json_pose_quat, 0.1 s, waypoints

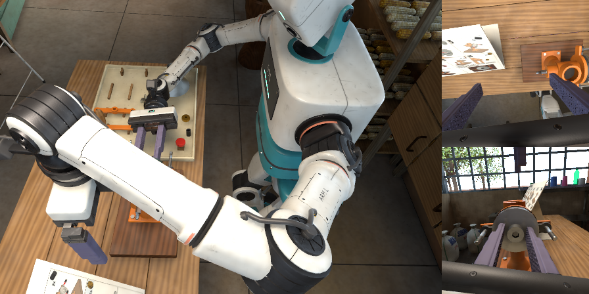R 444 128 160, 2 100 0, 98 -2 -21, 40. L 470 350 311, 0 0 -100, 4 -100 0, 128. Base. Camera 305 577 835, -6 -59 -80, -100 2 6
{"right": {"position": [0.444, 0.128, 0.160], "rotation": [0.546, -0.552, -0.441, -0.451], "gripper": 0.040}, "left": {"position": [0.470, 0.350, 0.311], "rotation": [0.001, -1.000, -0.020, 0.002], "gripper": 0.128}, "base": [0.000, 0.000, 0.000]}

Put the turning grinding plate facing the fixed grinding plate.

{"right": {"position": [0.443, 0.098, 0.160], "rotation": [0.510, -0.554, -0.480, -0.450]}, "left": {"position": [0.471, 0.350, 0.311], "rotation": [-0.003, -1.000, -0.020, 0.001]}}
